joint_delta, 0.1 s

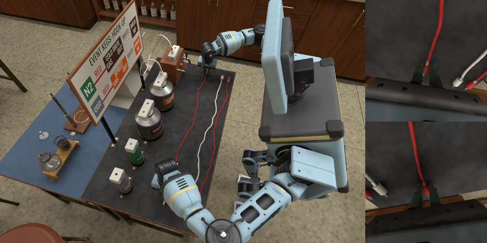R joints 122 64 -100 99 -103 90 -54, 512 -441 14, -1 -25 -97, 100 -1 -1, 16. L joints 128 58 -107 103 -100 88 -44, 513 383 14, 0 24 -97, -100 -1 0, 16. Torso joints 337. Base. Camera 365 616 988, 16 -54 -83, -96 -28 0

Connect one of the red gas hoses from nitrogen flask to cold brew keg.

R499500499500500500500484 L499500499502495499503484 B500500500
